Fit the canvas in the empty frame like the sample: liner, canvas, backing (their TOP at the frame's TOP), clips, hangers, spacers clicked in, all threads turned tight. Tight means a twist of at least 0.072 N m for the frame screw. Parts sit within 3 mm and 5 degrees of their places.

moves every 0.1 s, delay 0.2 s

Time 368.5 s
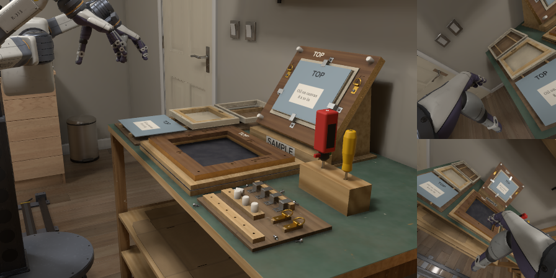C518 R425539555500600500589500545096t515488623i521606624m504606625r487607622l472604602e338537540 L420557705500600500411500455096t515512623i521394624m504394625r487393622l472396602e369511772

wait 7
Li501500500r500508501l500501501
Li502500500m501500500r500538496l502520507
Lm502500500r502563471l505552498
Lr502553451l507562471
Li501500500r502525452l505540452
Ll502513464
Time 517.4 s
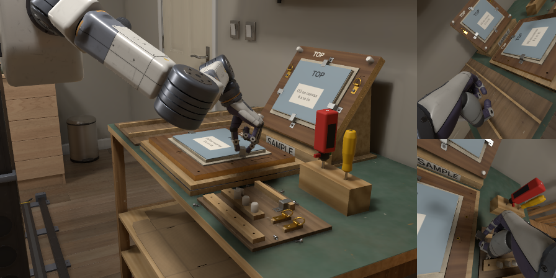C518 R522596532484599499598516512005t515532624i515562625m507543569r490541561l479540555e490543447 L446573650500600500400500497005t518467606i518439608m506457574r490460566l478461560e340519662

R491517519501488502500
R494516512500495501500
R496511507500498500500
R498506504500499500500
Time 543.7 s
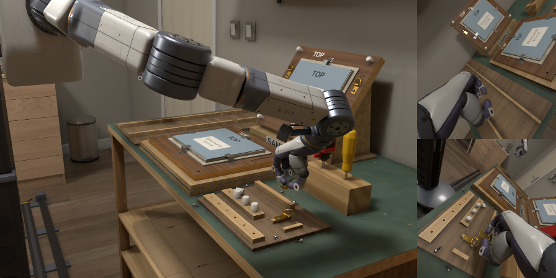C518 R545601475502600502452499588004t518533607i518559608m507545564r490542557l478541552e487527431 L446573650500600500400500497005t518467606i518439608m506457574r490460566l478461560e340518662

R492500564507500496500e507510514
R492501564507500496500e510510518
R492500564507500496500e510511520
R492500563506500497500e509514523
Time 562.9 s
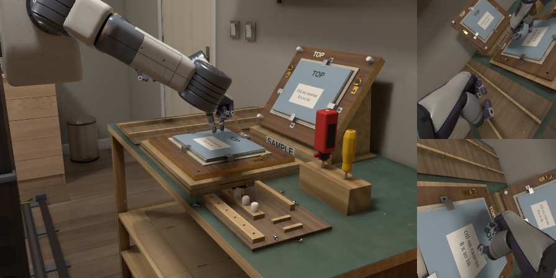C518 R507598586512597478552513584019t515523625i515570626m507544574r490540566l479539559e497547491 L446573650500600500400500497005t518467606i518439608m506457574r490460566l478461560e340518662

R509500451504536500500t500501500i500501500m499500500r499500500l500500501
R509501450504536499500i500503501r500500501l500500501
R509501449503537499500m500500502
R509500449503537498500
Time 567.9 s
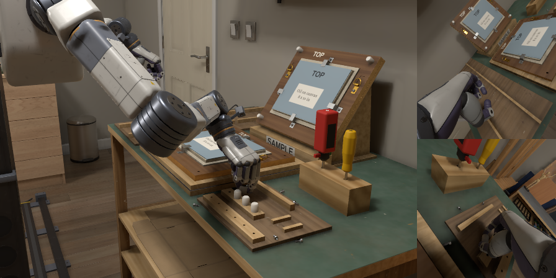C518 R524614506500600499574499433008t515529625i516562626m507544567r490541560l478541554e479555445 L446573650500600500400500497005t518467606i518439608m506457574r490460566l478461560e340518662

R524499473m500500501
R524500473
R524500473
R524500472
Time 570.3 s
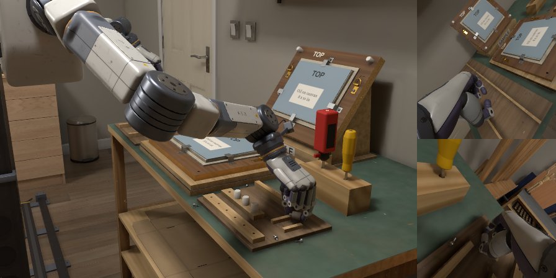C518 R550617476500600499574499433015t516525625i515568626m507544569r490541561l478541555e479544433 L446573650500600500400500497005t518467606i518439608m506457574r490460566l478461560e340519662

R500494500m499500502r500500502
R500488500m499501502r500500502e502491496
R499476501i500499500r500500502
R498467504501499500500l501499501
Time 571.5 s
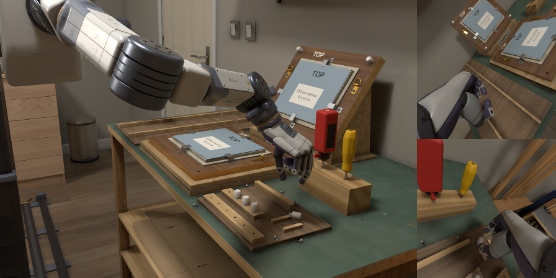C518 R548597482501599513593503464015t515525625i515569626m506544574r490540566l478539559e475526420 L446573650500600500400500497005t518467606i518439608m506457574r490460566l478461560e340518662

R496500507511471500500
R499500505509477501500
R499500505508480501500
R499501505507481501500
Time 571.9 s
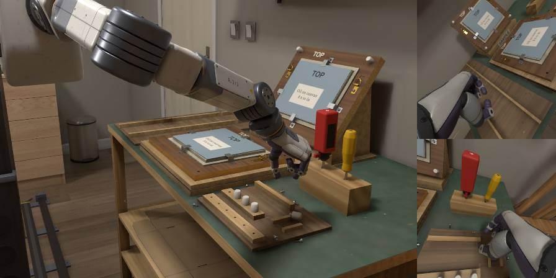C518 R545597486492596528599505511015t515525625i515569626m506544574r490540566l479539559e471517415 L446573650500600500400500497005t518467606i518439608m506457574r490460566l478461560e340518662

R499501506506481502500
R499501507506480503500
R498500507507480504500
R498501508508476505500
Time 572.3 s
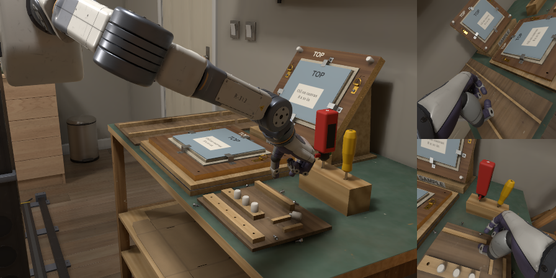C518 R544597488481592534592504539015t515525625i515569626m506544574r490540566l479539559e472518416 L446573650500600500400500497005t518467606i518439608m506457574r490460566l478461560e340518662

R498501510510469507500e517534525
R497501512510468507500
R498500511509471506500
R498500508506478505500
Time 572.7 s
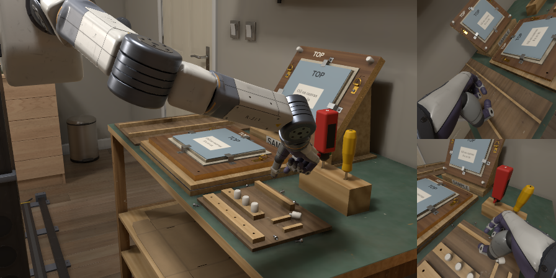C518 R543597491462586534573505568015t515525625i515568626m506544574r490540566l479539559e476529422 L446573650500600500400500497005t518467606i518439608m506457574r490460566l478461560e340519662

R498500506504484503500
R498500503502491502500
hold
hold
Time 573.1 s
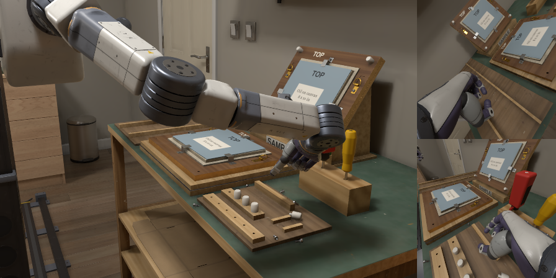C518 R542597495446580527546500589015t515525625i515568626m506544574r490540566l479539559e484538435 L446573650500600500400500497005t518467606i518439608m506457574r490460566l478461560e340519662

R499500500500500500500
B500494499
R500500500 B500480497
B500464496
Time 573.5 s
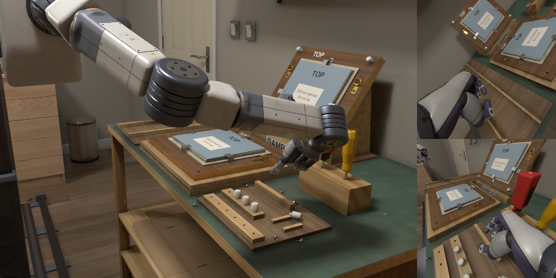C518 R541597495445579526543500590015t515525625i515568626m506544574r490540566l479539559e485539437 L446573650500600500400500497005t518467606i518439608m506457574r490460566l478461560e340519662

B499454495
B499454494
B500463495
B500480497
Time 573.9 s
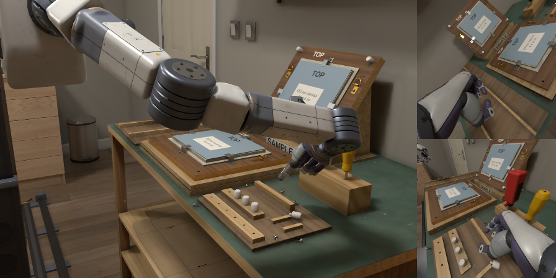C518 R546597483445579526544500590015t515525625i515568626m506544574r490540566l479539559e490539424 L452573639500600499400500498005t518467606i518439608m506457574r490460566l478461560e347519651

hold
hold
hold
hold
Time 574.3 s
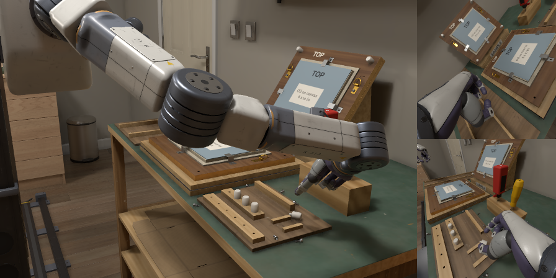C518 R551597470445579528545500589015t515525625i515568626m506544574r490540566l479539559e494539414 L459573627499600500400499499005t518467606i518439608m506457574r490460566l479461560e353519642

hold
hold
hold
hold
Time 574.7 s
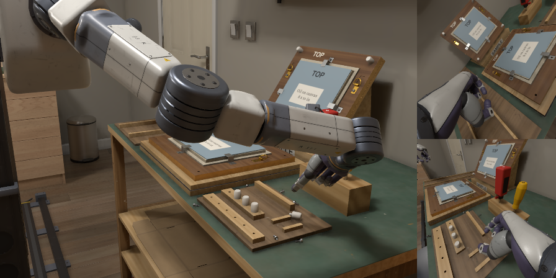C518 R551597472445579527545500589015t515525625i515568626m506544574r490540566l479539559e493539415 L458573629500600500400500499005t518467606i518439608m506457574r490460566l479461560e353519643

hold
hold
R501510501
R502520503500499500500
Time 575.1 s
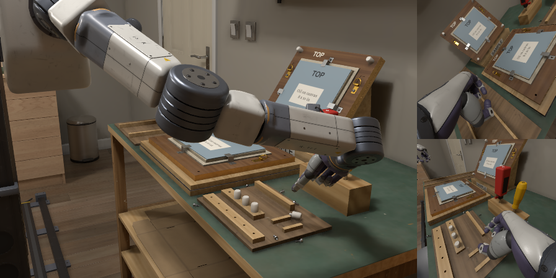C518 R550597472445579527545500589015t515525625i515568626m506544574r490540566l479539559e494539414 L458573629500600500400500499005t518467606i518439608m506457574r490460566l479461560e353519643

R502526506
R502526507500499500500
R501522505500499500500
R501516503500499500500
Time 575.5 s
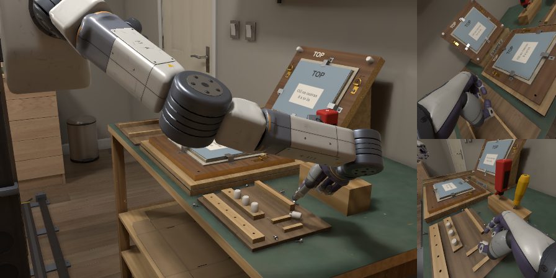C518 R551604473445579527544500590015t515525625i515568626m506544574r490540566l479539559e495542419 L458573629500600500400500499005t518467606i518439608m506457574r490460566l479461560e353519643

R500508501
hold
R500500500500500500500
hold
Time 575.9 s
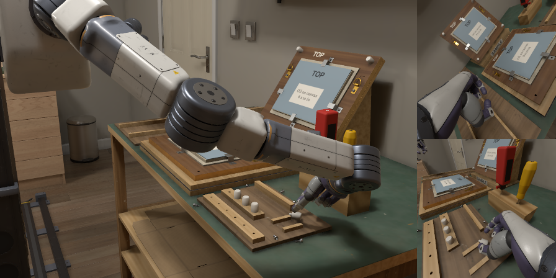C518 R551611475444579527543500590015t515525625i515568626m506544574r490540566l479539559e496546424 L458573629500600500400500499005t518467606i518439608m506457574r490460566l479461560e353519643

hold
hold
R501507499500501500500
R502513499500503500500
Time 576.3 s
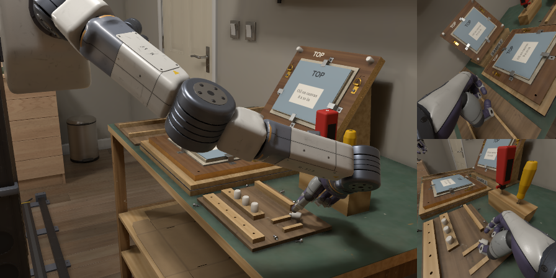C518 R551611475444579527543500590015t515525625i515568626m506544574r490540566l479539559e496546424 L458573629500600500400500499005t518467606i518439608m506457574r490460566l479461560e353519643

R501517500500503500500
R501515500500502500500
R500510500
hold
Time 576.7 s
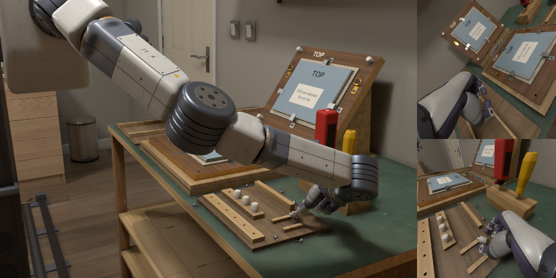C518 R552616475445579528546500589015t515525625i515568626m506544574r490540566l479539559e496548426 L458573629500600500400500499005t518467606i518439608m506457574r490460566l479461560e353519643

hold
Rt499505500i500495500
hold
Rt500506500i500494500
Rt499505500i500494500
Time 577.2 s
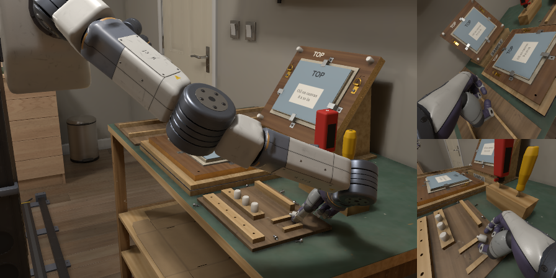C518 R552617475445579529546500589012t515527625i515566626m506544574r490540566l479539559e497549428 L458573629500600500400500499005t518467606i518439608m506457574r490460566l479461560e353519643

Rt499505500i500494500
Rt499501500
Rt500505498i501495498
Rt500509497i501491497m500500497r500500497l500500498
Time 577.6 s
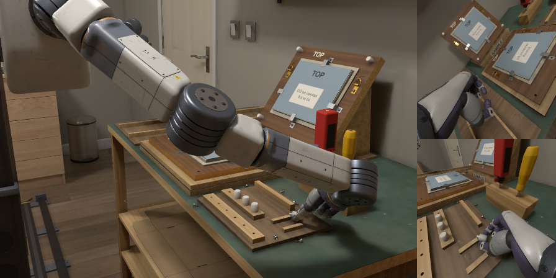C518 R552617475445579529546500589006t516531625i515561626m506544574r490540566l479539559e497549428 L458573629500600500400500499005t518467606i518439608m506457574r490460566l479461560e353519643

Rt500507498i501495498
Rm500500497r500500497l501500497
Rm500500497r500500497
Rm500500497l501501498
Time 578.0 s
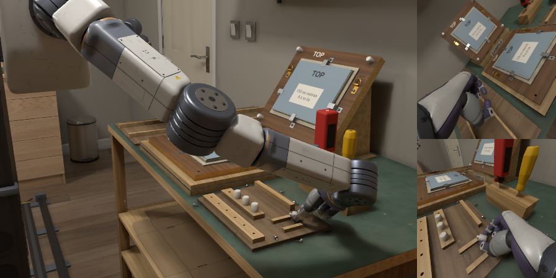C518 R552617475445579529546500589005t516532625i516560626m506544572r490540564l479539557e497549428 L458573629500600500400500499005t518467606i518439608m506457574r490460566l479461560e353519643

hold
Rm500500498r500501498l500501499
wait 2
R500496500
R500489500
R499476501
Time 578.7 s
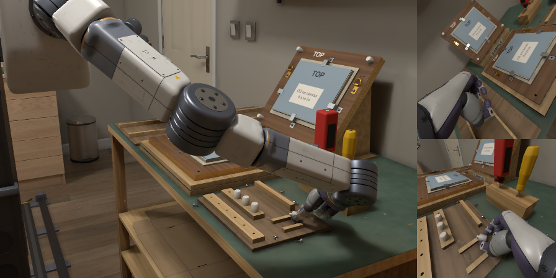C518 R552617475445579529546500589005t516532625i516560626m506544568r490540560l479540555e497549428 L458573629500600500400500499005t518467606i518439608m506457574r490460566l479461560e353519643

R496464503500500499500e493482472
R493457505500500498500
R489459509499498495500t501506498m500500499r500501499l500500499
R480472518496494487500
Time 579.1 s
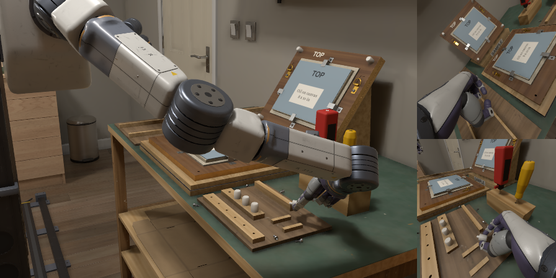C518 R551608475446579528546500589005t515532624i516561626m506544568r490540560l479540555e495545421 L458573629500600500400500499005t518467606i518439608m506457574r490460566l479461560e353519643

R470485527493489478500
R460493534491486472500t501505499
R455496537490484468500
R454498536492485468500
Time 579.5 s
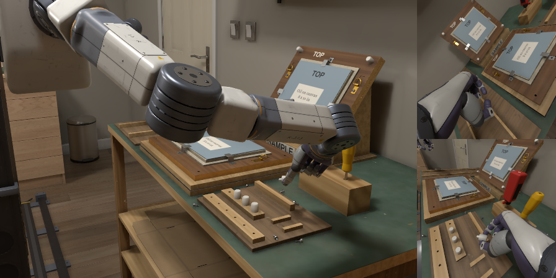C518 R544597482459589519538498592005t515532624i516561626m506544567r490541559l478540554e489536408 L458573629500600500400500499005t518467606i518439608m506457574r490460566l479461560e353519643

R457498534494486470500e496487491
R460499532496486471500t501507498i501494498e498494496
R462500530498486472500t501506499i500495499
R462502529499487473500e491523504
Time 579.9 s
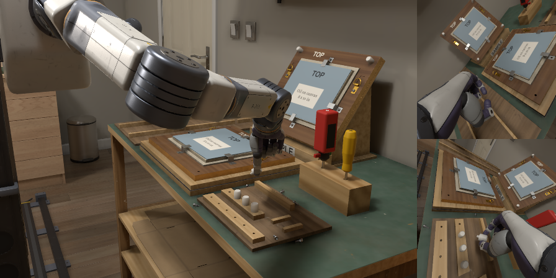C518 R527596495500600503517497599005t516532624i516560625m506544567r490541559l478540554e486529401 L458573629500600500400500499005t518467606i518439608m506457574r490460566l479461560e353519643

R460502531500487471500e481543507
R458502533501486469500e466559510
R457503533502486468500i501494498e456563514
R460506531502487469500e454554515
